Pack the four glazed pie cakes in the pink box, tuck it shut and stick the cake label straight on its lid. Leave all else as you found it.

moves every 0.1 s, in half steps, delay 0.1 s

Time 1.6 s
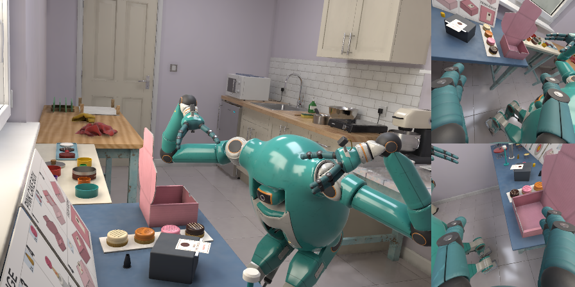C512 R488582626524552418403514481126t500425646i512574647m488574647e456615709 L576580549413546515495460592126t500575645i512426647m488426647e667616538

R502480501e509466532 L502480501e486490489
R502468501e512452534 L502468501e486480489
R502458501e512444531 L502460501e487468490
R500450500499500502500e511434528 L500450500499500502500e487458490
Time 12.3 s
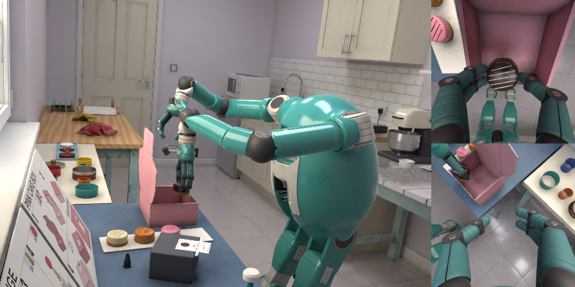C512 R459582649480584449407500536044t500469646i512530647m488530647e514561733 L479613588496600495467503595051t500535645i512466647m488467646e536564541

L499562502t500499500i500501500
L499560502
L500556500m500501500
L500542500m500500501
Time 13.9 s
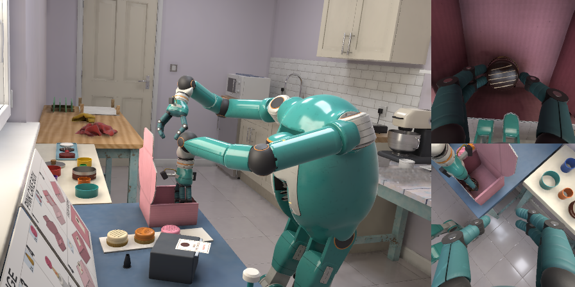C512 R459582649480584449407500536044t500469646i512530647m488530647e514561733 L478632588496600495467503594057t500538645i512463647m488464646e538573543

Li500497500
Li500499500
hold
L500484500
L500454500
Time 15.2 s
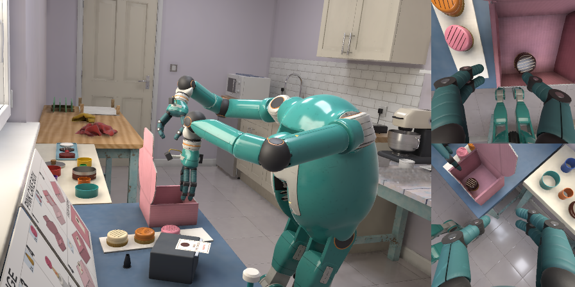C512 R459582649480584449407500536044t500469646i512530647m488530647e514561733 L483612570493600500479498598066t500542645i512459647m488459646e545565524

L503520397506522502500
L485528401508524502500
L465530422508522502500
L452526456505518503500
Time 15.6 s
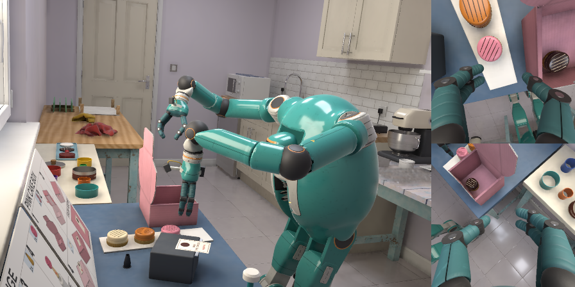C512 R459582649480584449407500536044t500469646i512530647m488530647e514561733 L483616548492599507495493600066t500542645i512459647m488459646e555566512

L456516486503512503500
L478508498
hold
hold
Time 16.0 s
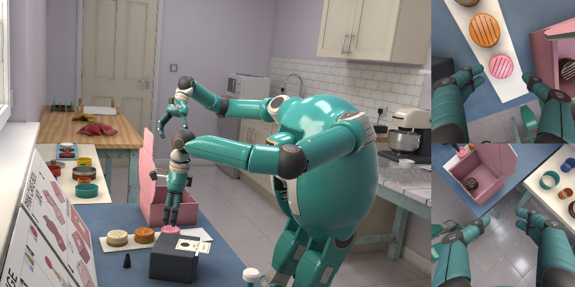C512 R459582649480584449407500536044t500469646i512530647m488530647e514561733 L475620542492599511504489599066t500542645i512459647m488459646e552566516

L499516504500494500500t500504500i500496500m500496500
L496536507502490501500
L497544505t500503500i500497500
L499540502500498500500
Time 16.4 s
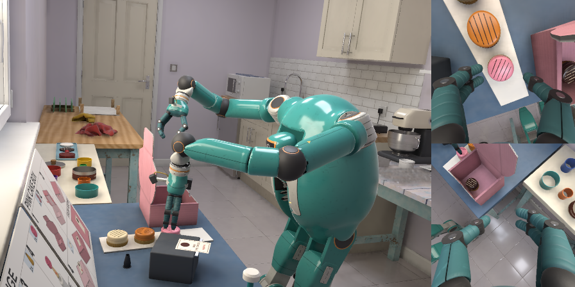C512 R459582649480584449407500536044t500469646i512530647m488530647e514561733 L475624543491599511501489599071t500545645i512457647m488457646e552568516

L500536500
L502532501
L500520500
hold
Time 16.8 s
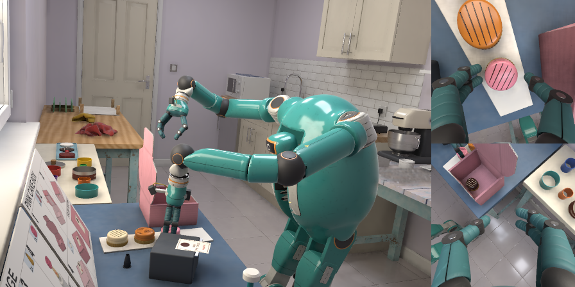C512 R459582649480584449407500536044t500469646i512530647m488530647e514561733 L474632543491599511500489599072t500546645i512456647m488456646e552572517

L500500500
hold
Lt500496500i500504500m500504500
Lt500493500i500506500m500506500
Lt500496500i500503500m500503500
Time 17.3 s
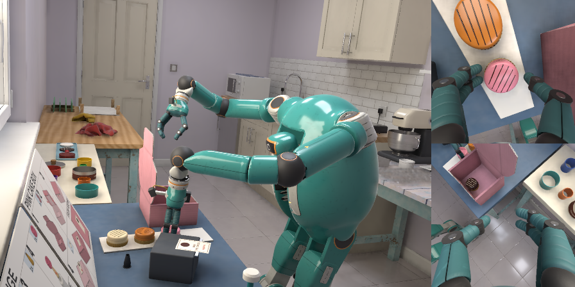C512 R459582649480584449407500536044t500469646i512530647m488530647e514561733 L474632543491599511500489599071t500545645i512456647m488456646e552572518

Lt500498500i500503500m500503500
Lt500495500i500505500m500505500
hold
Lt500495500i500505500m500505500
Lm500503500
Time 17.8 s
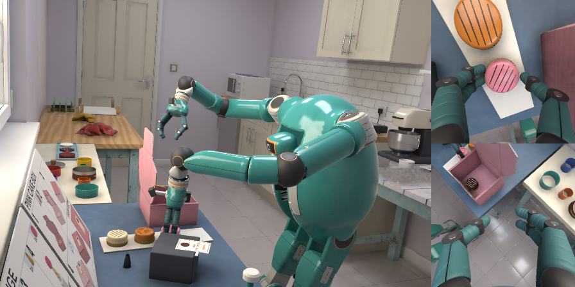C512 R459582649480584449407500536044t500469646i512530647m488530647e514561733 L474632543491599511500489599057t500537646i512463647m488463646e552572518

L500494500t500497500
L500468500t500496500i500503500m500503500e501492498
L504438501
L521422499500506500500t500496499m500504499
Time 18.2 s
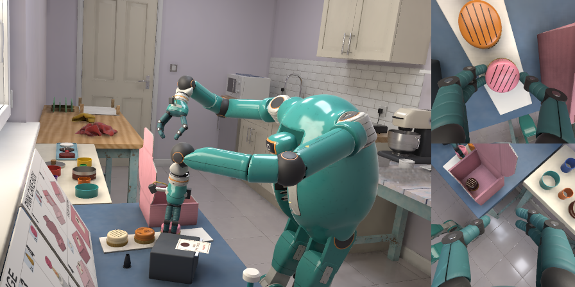C512 R459582649480584449407500536044t500469646i512530647m488530647e514561733 L474628543491599511500489599053t500536646i512465647m488464647e552572517

L538422506500514500500i500503499
L541436534500522500500
L534452567501528498500
L517470591501528498500
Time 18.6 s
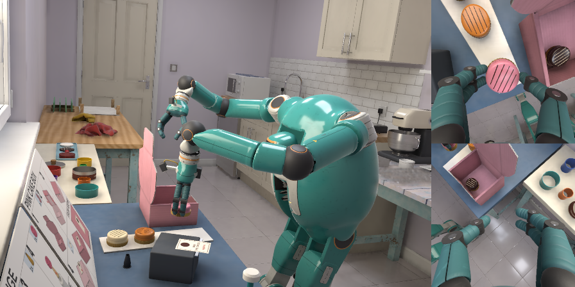C512 R459582649480584449407500536044t500469646i512530647m488530647e514561733 L482613548492599512512489599052t500535645i512466646m488465646e555565512

L498482601501526498500
L483492603500526500500
L475496601500524500500
L469502599500524500500
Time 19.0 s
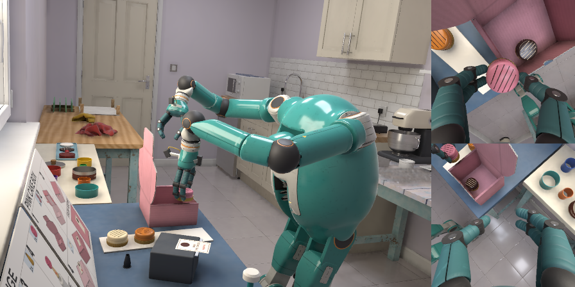C512 R459582649480584449407500536044t500469646i512530647m488530647e514561733 L481609569495599513532489594051t500535645i512466646m488466646e548564520

L465504598500524500500
L462506597500524500500
L463506594502522501500
L469506579502518501500
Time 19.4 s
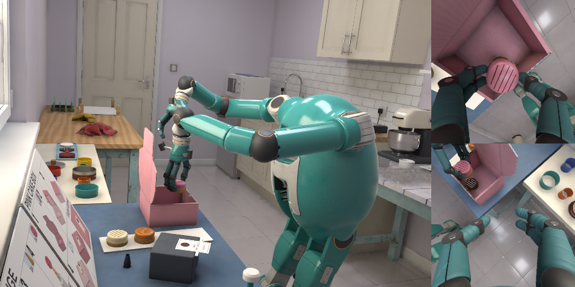C512 R459582649480584449407500536044t500469646i512530647m488530647e514561733 L474610591498599514548489587051t500534645i512466646m488466646e538562538

L476504558499514502500
L485502531499508502500
hold
L500500500
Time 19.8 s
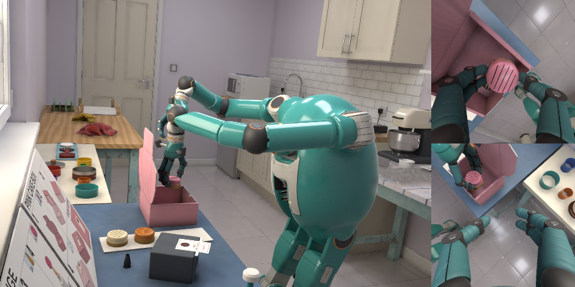C512 R459582649480584449407500536044t500469646i512530647m488530647e514561733 L470611601499599514555489583051t500534645i512466646m488466646e533560552

hold
L500504500m500502500
L500522500i500502500
L500544500
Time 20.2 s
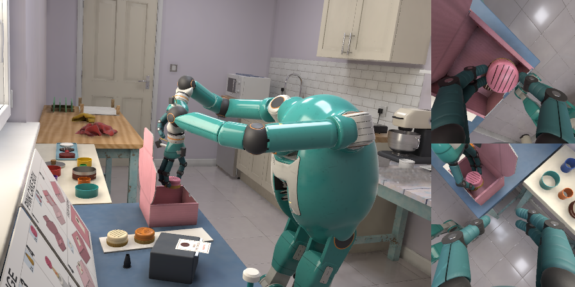C512 R459582649480584449407500536044t500469646i512530647m488530647e514561733 L470612601499599514555489583051t500534645i512466646m488466646e533560552

L498558499t500498500e504536507
L498560501499500502500i500501500
L499560502
L499554502t500499500
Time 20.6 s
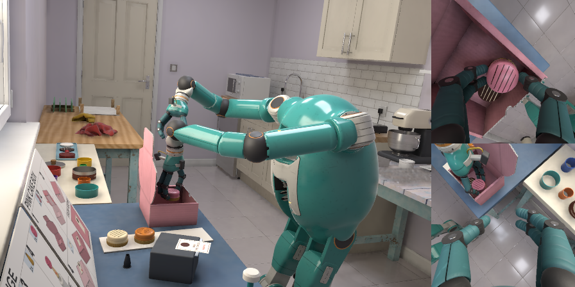C512 R459582649480584449407500536044t500469646i512530647m488530647e514561733 L469624602498599514555489583051t500534645i512467646m488466646e534566554

L500542500m500501500
L500528500
L500514500t500499500
hold
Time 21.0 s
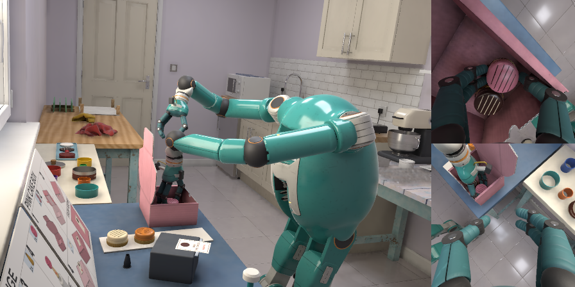C512 R459582649480584449407500536044t500469646i512530647m488530647e514561733 L469632602498599514555489583051t500534645i512467646m488466646e535570555

Li500500501
hold
Li500501500
Lt500499500i500501499m500501500
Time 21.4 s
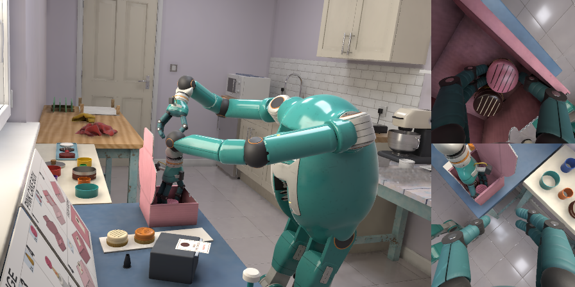C512 R459582649480584449407500536044t500469646i512530647m488530647e514561733 L469633602498599514555489583051t500534645i512466647m488466646e535571555

Lt500501500i500500499m500499500
Lt500503500i500498500m500498500
Lt500504500i500496500m500496500
Lt500505500i500495500m500495500
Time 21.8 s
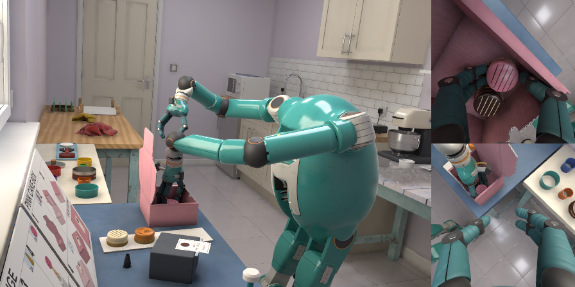C512 R459582649480584449407500536044t500469646i512530647m488530647e514561733 L469633602498599514555489583054t500536646i512465647m488465646e535571555

Lt500507500i500494500m500495500
Lt500506500i500496500
Lt500505500
hold
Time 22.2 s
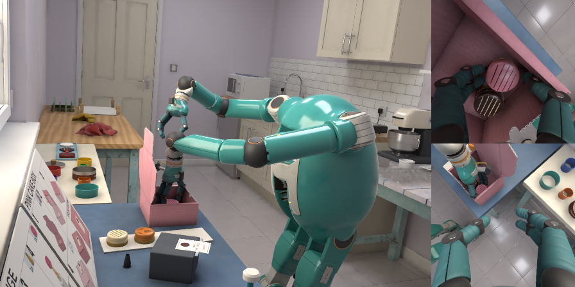C512 R459582649480584449407500536044t500469646i512530647m488530647e514561733 L469633602498599514555489583066t500543646i512460647m488460646e535571555

L500496500
L500470500
L500438500t500500499
L499414498t500498500
L503408490499498502500
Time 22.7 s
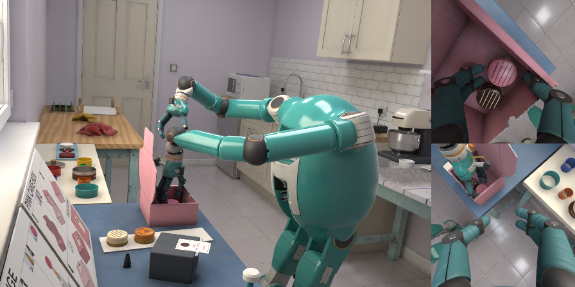C512 R459582649480584449407500536044t500469646i512530647m488530647e514561733 L469626602498599514555490583068t500545645i512460647m488459646e534568554

L507432456502490509500
L515466421503482513500t500499500
L519490399504478516500e546522390
L520496396504478518500e555524395
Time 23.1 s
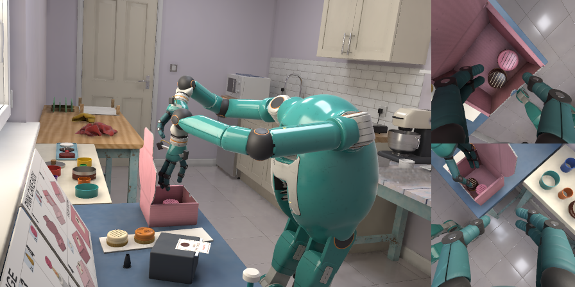C512 R459582650481584449407500536044t500469646i512530647m488530647e514561733 L471612593491599514550492586066t500543645i512459647m488459646e537562541

L518500395503476519500e559520402
L513500396503476519500e563514413
L505500396502478517500e561512425
L497500396502478517500
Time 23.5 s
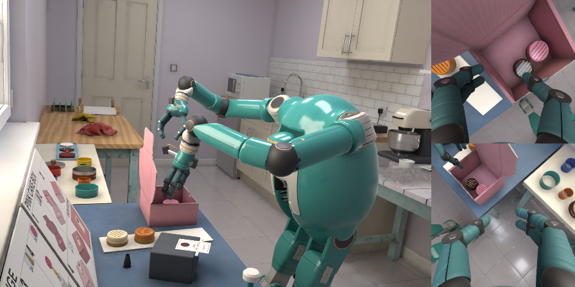C512 R459582649480584449407500536044t500469646i512530647m488530647e514561733 L474611570474596514534496594066t500542645i512459647m488459646e549567519

L490510398502478517500
L477512401503480519500
L465522406503480519500
L453530413502478517500
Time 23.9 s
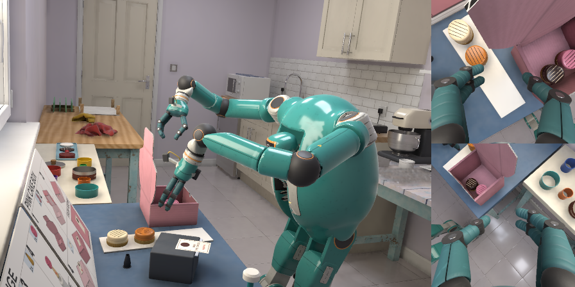C512 R459582649480584449407500536044t500469646i512530647m488530647e514561733 L471612548460591510519498598066t500542645i512459647m488459646e560569508

L440532424502478517500
L427528439501480519500
L415520461501480519500
L406510479500480516500
